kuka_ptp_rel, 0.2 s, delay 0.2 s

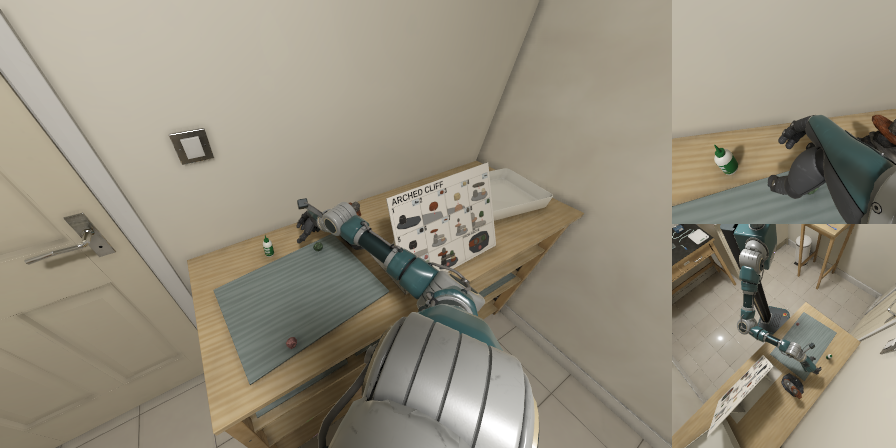R joints -6 49 17 88 42 -45 58, 530 -532 88, 49 32 -81, 56 -83 1, 49, tips 14 15 125, 24 79 126, 7 79 125, -10 41 66, -21 39 60. Torso joints 762. Base. Head -57 41. Camera 97 -77 671, 41 -63 -66, -84 -54 0

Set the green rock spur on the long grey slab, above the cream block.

PTP_REL {A1 -1.00, A2 0.16, A3 -0.17, A4 -0.04, A5 -3.39, A6 -1.70, A7 0.81}
GRIP(49.9)
